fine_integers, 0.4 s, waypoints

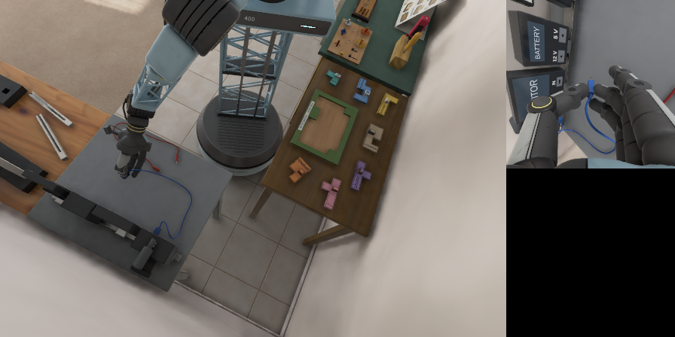R 626 -468 98, 58 -28 -76, -76 17 -63, 4, tips 0 -14 174, 30 39 191, 0 13 177, -30 8 177. Base. Camera 988 -112 1113, -37 11 -92, -3 99 13
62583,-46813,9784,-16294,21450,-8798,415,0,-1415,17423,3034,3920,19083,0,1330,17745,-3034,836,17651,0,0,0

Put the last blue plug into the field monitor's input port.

66791,-45198,9141,-14898,16753,-10340,0,0,808,16267,3034,3916,19085,0,-2372,15554,-3034,864,17691,-7,0,0
